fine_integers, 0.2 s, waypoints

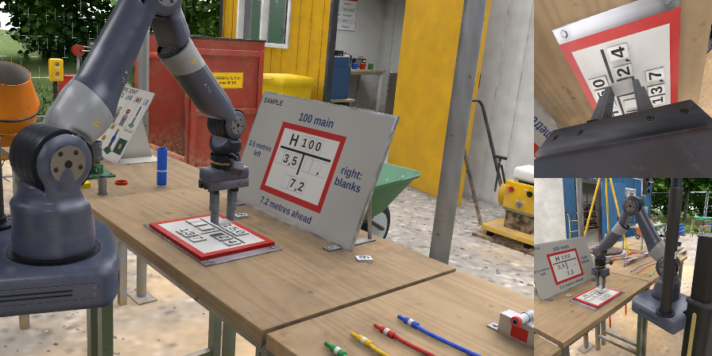R 432 187 63, 0 0 -100, -94 -34 0, 35. Base. Camera 70 -1060 486, 34 91 -24, 94 -34 6
43187,18667,6258,25702,-18022,37,3466,0,0,0

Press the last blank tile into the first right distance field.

42432,19434,5405,25622,-18151,-38,2565,16,83,0
